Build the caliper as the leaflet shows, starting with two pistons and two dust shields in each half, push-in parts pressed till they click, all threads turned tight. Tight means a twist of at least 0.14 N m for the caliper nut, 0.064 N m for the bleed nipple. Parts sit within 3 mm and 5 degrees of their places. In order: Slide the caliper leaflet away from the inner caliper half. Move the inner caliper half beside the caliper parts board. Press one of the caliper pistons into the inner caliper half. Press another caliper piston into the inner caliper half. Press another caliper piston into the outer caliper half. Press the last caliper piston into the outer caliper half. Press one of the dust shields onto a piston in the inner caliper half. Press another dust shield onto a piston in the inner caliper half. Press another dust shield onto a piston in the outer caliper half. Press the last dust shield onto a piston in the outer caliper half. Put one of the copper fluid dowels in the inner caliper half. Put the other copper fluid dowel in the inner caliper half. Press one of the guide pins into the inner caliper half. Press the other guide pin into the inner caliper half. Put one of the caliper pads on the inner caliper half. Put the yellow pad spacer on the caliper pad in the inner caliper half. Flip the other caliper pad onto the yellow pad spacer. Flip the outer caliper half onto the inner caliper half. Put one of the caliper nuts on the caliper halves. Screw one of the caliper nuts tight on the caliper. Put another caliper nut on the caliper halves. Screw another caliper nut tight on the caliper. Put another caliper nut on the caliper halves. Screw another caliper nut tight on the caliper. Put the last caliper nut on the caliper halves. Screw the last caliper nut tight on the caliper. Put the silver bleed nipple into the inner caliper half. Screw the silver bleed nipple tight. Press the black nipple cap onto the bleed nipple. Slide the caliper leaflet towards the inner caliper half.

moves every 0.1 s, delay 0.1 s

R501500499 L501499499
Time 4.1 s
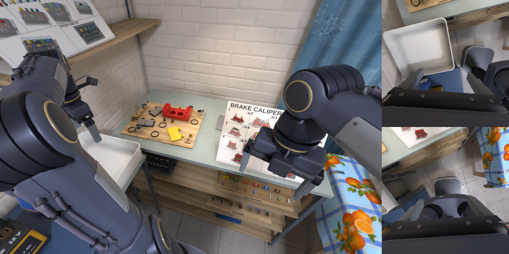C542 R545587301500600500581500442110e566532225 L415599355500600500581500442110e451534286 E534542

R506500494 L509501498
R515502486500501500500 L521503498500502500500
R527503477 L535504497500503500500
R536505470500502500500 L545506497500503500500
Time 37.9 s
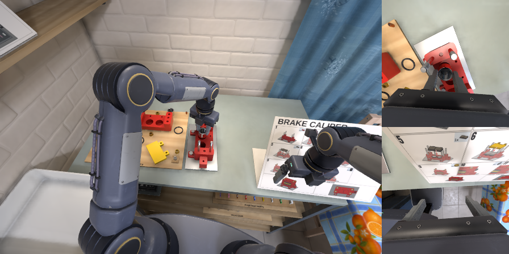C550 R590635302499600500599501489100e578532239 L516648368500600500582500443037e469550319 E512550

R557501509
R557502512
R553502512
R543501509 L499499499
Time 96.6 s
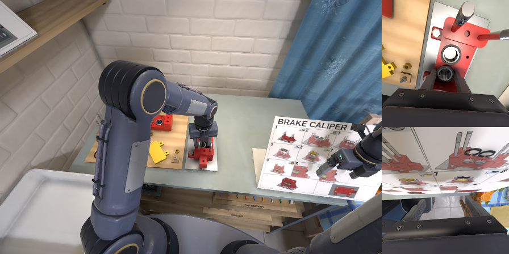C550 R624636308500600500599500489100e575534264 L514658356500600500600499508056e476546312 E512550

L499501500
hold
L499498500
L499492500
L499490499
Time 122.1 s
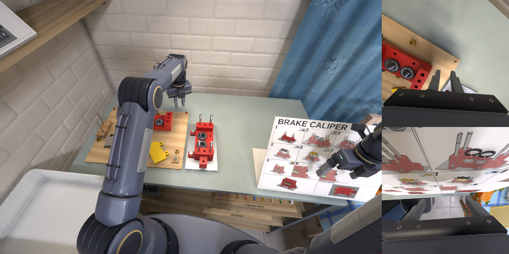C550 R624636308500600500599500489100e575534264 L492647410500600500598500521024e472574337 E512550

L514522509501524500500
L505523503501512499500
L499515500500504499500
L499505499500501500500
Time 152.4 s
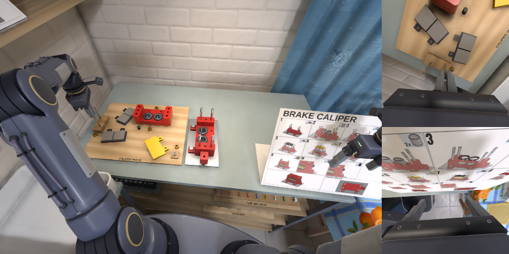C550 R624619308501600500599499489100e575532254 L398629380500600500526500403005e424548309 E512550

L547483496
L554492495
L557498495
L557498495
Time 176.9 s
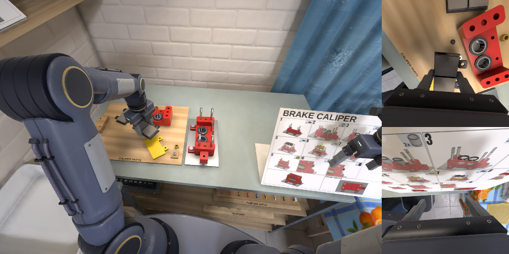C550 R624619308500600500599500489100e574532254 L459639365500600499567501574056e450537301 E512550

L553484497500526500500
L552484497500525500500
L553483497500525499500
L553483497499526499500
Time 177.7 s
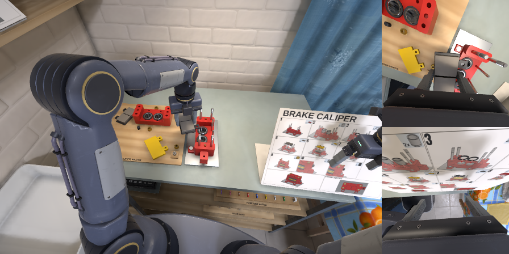C550 R624619308500600500599500489100e574532254 L502626363500600498599500511056e463538303 E512550

L534494498500517500500
L519503498500510500500
L507505499
hold
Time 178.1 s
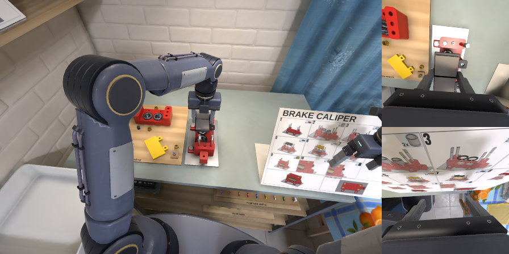C550 R624619308500600500599500489100e574532254 L515625362499600498599501489056e469540306 E512550

hold
L499498499
hold
hold
hold
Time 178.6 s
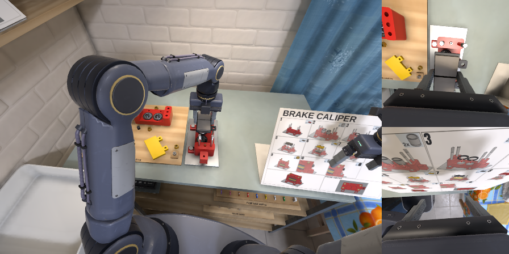C550 R624619308500600500599500489100e574532254 L515625362499600498599501490056e469540306 E512550

L498499499
hold
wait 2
L499501500501500499500
L499504500502500499500
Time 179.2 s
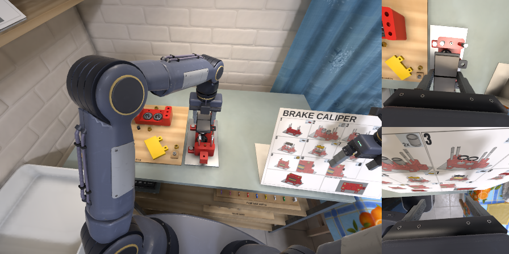C550 R624619308500600500599500489100e574532254 L515626362500600499599500490056e468540305 E512550

L499506499
L500506499
L500506499
L499505499
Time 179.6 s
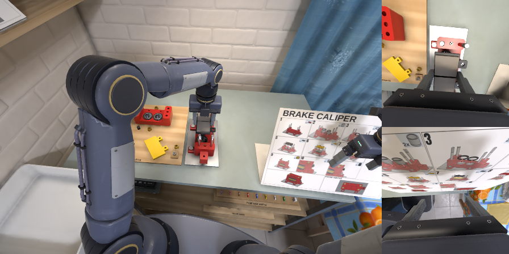C550 R624619308500600500599500489100e574532254 L515628362500600500599500490056e469541306 E512550

L499503499
hold
hold
hold
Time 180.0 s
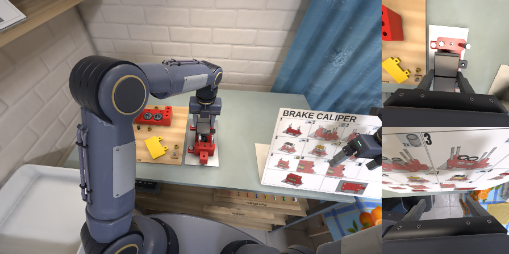C550 R624619308500600500599500489100e574532254 L515630362500600500599500490056e469541306 E512550

L499510499e506502502
L499522499
L499531499
L499533499
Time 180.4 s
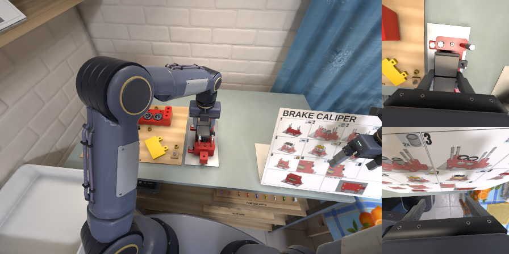C550 R624619308500600500599500489100e574532254 L515638362500600500599500490056e471542308 E512550

L499527499
L499516499
L499505499
L499501499
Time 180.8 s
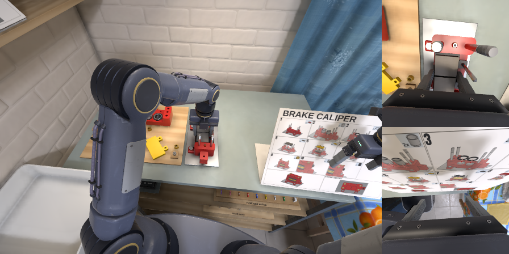C550 R624619308500600500599500489100e574532254 L515646362500600500599500490056e474545311 E512550

hold
hold
L499500499500500500510
L499500499500500500509
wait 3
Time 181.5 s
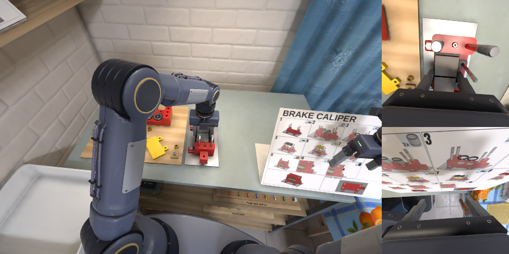C550 R624619308500600500599500489100e574532254 L515646362500600500599500490066e474545311 E512550

hold
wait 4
L499488500500499500505
L496478499500497500500
L480480495500492500500
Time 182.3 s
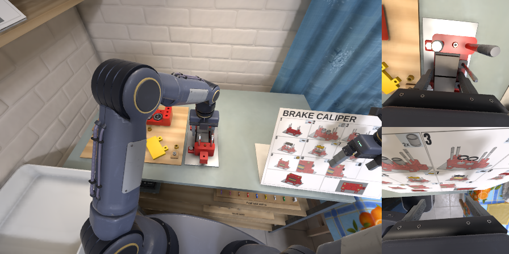C550 R624619308500600500599500489100e574532254 L515643362500600500600500491065e472543309 E512550

L461490491500487500500
L448498490500484500500
L446502489500484500500
L446503488500483500500
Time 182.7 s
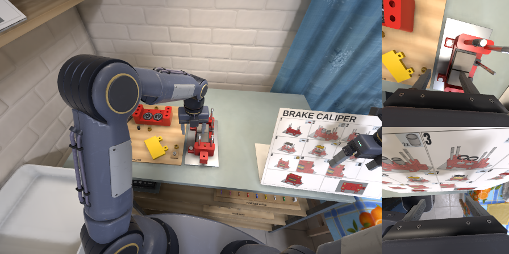C550 R624619308500600500599500489100e574532254 L496640359500600500599500512070e462538303 E512550

L446503488500483500500
L445503488500483500500
L445504488500483500500
L449506489500484500500
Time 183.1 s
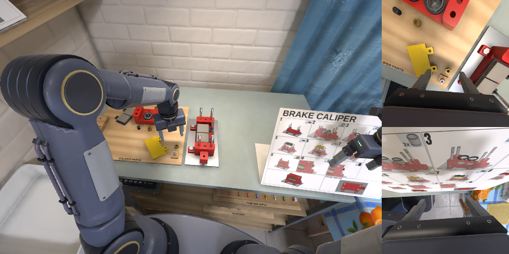C550 R624619308500600500599500489100e574532254 L476641355500600500594500533070e450535297 E512550

L458509490500487501500
L474514494500491501500
L489518497
L499513499500498500500
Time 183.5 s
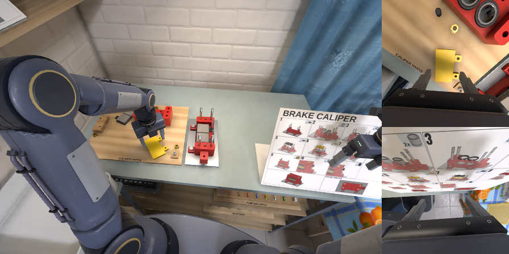C550 R624619308500600500599500489100e574532254 L462647353500600500587500549070e447535297 E512550

L501505499
hold
hold
L500506500
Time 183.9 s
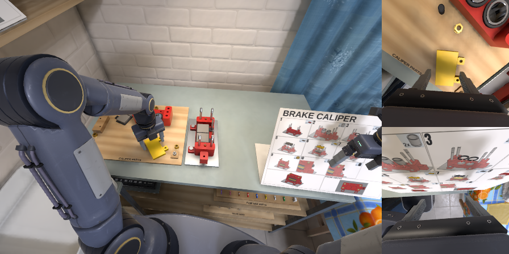C550 R624619308500600500599500489100e574532254 L462649352500600500587500549070e448536298 E512550

L500514500
L500518500
L500516500
L500509499
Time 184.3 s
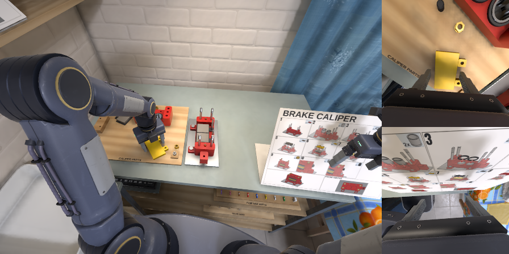C550 R624619308500600500599500489100e574532254 L462654353500600500587500549070e450538302 E512550

L499503499
hold
L499499500500500500460
L500499499500500500460
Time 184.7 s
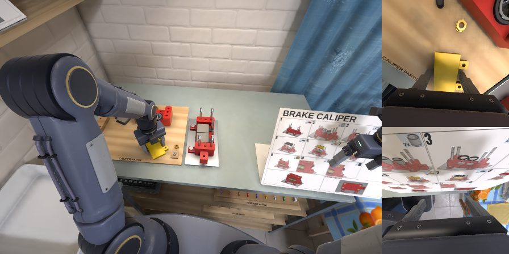C550 R624619308500600500599500489100e574532254 L462656353500600500587500549070e450538303 E512550

L500499499500500500460
hold
hold
L499500499500500500460
L499500499501500500490
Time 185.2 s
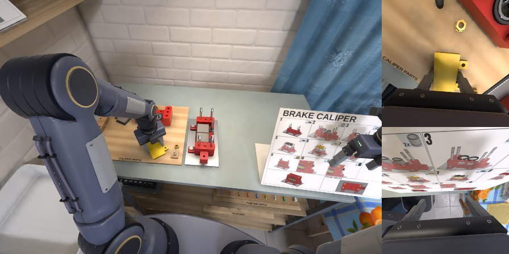C550 R624619308500600500599500489100e574532254 L462656353500600500587500549056e450538303 E512550

L499500499501500500490
L499500499500500500490
hold
hold
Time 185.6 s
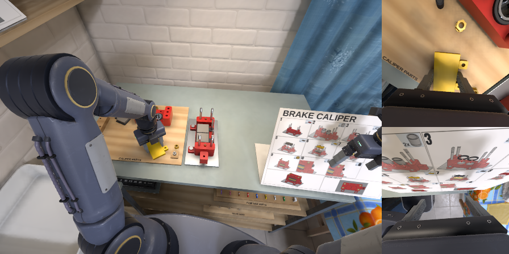C550 R624619308500600500599500489100e574532254 L462656353500600500587500549056e450538303 E512550

hold
hold
L500487500501502500500
L501473500500504500500
L507459501500506500500
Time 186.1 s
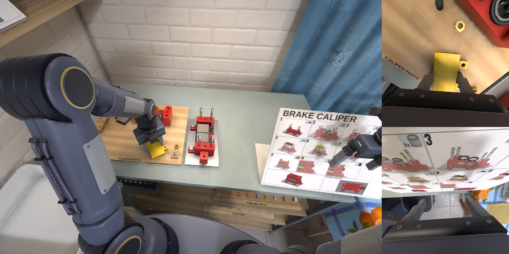C550 R624619308500600500599500489100e574532254 L462651353500600500588500547056e448536299 E512550

L515452502500509500500
L530456505500511500500
L543466508500513500500
L550472510500514500500
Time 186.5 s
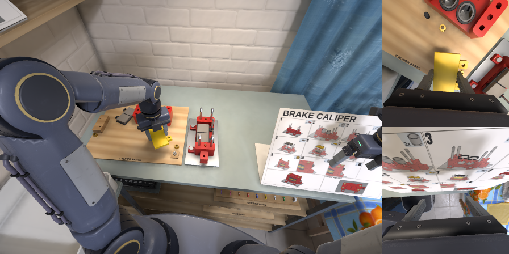C550 R624619308500600500599500489100e574532254 L476632355500600500595500531056e448534293 E512550

L552472510500514500500
L552472509500514500500
L552472509500515500500
L551473510500515499500
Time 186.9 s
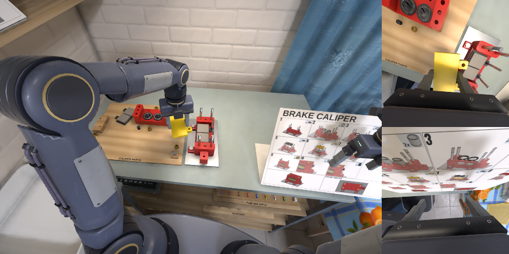C550 R624619308500600500599500489100e574532254 L497621359499600500599501511056e456535297 E512550

L550476510500514499500
L544490508500513500500
L534507506500512500500
L519520503500508499500
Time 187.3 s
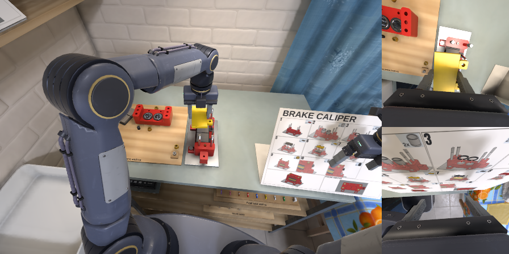C550 R624619308500600500599500489100e574532254 L513618362499600500600501494056e467538303 E512550

L506524501500504499500
L499516499
L498506499501501500500
hold
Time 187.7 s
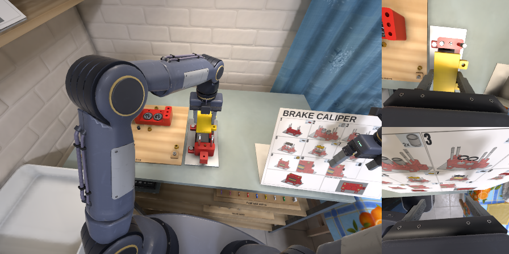C550 R624619308500600500599500489100e574532254 L515625362500600500599500490056e469540305 E512550

L499499499500500500500
hold
L499502500
L498505500
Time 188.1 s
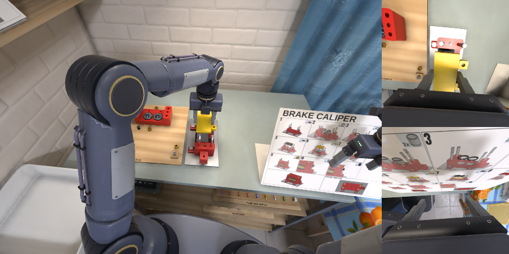C550 R624619308500600500599500489100e574532254 L515626362500600500600500490056e469540305 E512550

L498507499
L499506499
L500506499
L499506499
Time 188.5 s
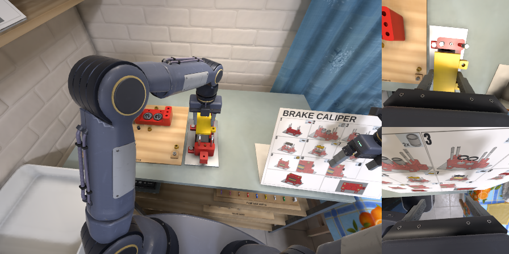C550 R624619308500600500599500489100e574532254 L515628362500600500600500490056e469540306 E512550

L499504499
hold
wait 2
L499508499
L499517499
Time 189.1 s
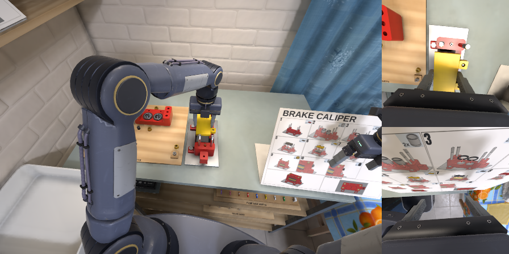C550 R624619308500600500599500489100e574532254 L515630362500600500600500490056e470541306 E512550

L499524499
L499524500
L499519500
L499512499
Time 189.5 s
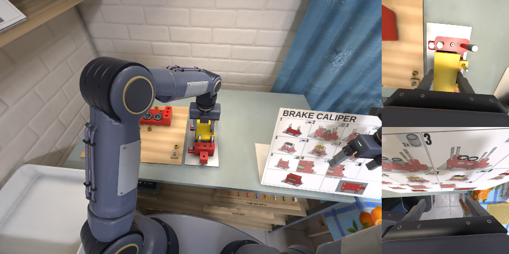C550 R624619308500600500599500489100e574532254 L515640362500600500600500490056e472543309 E512550

L499505499
hold
hold
L499500499501500500510
L499500499501500500509
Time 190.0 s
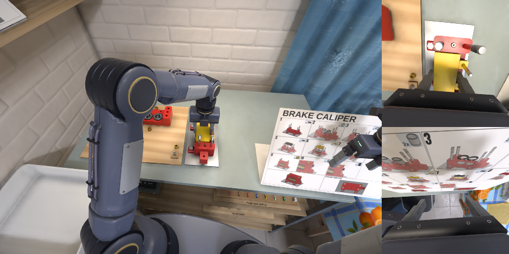C550 R624619308500600500599500489100e574532254 L515642362500600500600500490056e472543309 E512550

hold
hold
hold
hold
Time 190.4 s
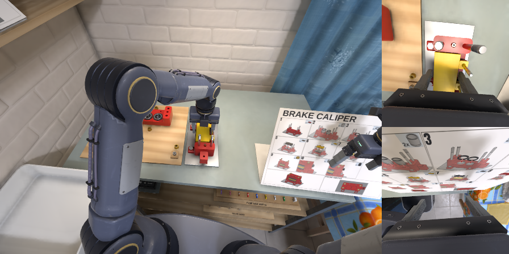C550 R624619308500600500599500489100e574532254 L515642362500600501600500490065e472543309 E512550

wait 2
L498488500
L493479502500501500500
L475481507500503500500
L456492513500505500500
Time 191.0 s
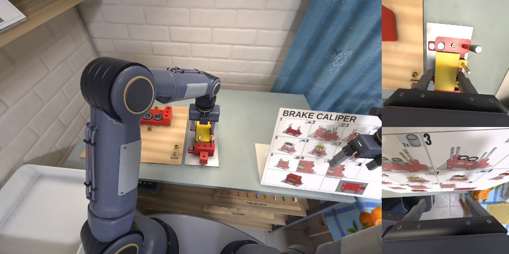C550 R624619308500600500599500489100e574532254 L513637363500600501599500489065e469542308 E512550

L445497516500506500500
L445499516500506500500
L445499516500506500500
L444499517500506500500
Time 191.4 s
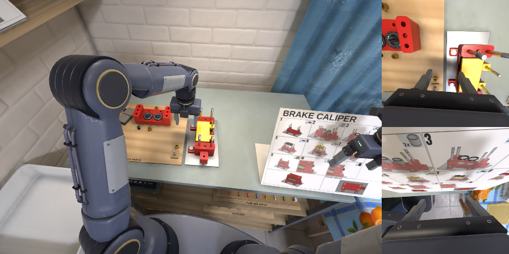C550 R624619308500600500599500489100e574532254 L492636370500600500598500481065e457541309 E512550

L445498517500506500500e481502503
L444498517500505500500
L445498516500505500500
L445499516500506500500
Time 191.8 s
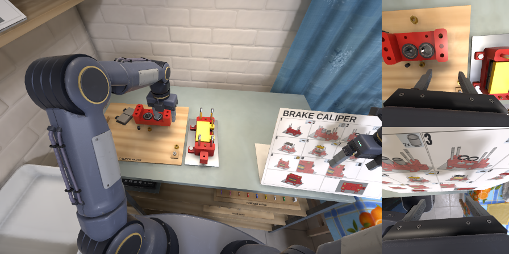C550 R624619308500600500599500489100e574532254 L469635378500600500596500473065e449542310 E512550

L444499516500506500500
L444498516500506500500
L445498516500506501500
L444499517500506501500
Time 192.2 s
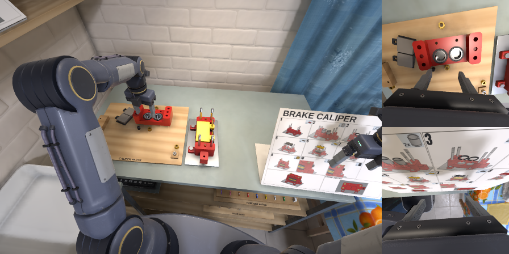C550 R624619308500600500599500489100e574532254 L447635385501600500594499465065e441546314 E512550

L446499517501505500500
L447501516501505500500
L456512513500505500500
L468525509500505500500
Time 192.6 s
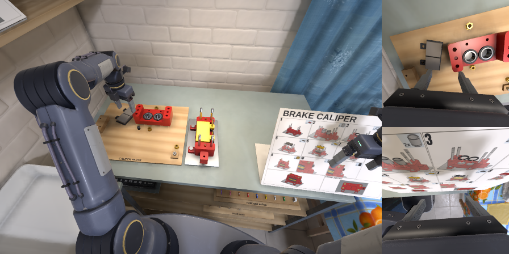C550 R624619308500600500599500489100e575532254 L423636394501600500590499457065e434553320 E512550

L482531505
L494527501501502501500
L500516499
hold
